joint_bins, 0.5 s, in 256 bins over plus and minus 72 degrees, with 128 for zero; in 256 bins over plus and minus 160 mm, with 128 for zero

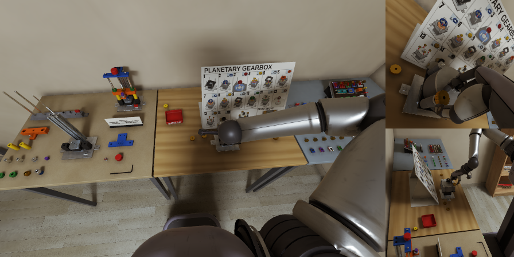R joints 121 48 39 132 49 70 -60, 437 -160 127, 0 0 -100, 90 -44 0, 14, tips 12 21 104, 16 57 105, 6 38 53, -8 36 46. Torso joints 809. Base. Camera 120 -8 669, 55 -4 -83, -7 -100 0

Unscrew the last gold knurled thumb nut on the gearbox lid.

110 107 150 86 192 165 199 49 129 128 128 129 128 128 128 128 128 128 128 128 128 128 128 128
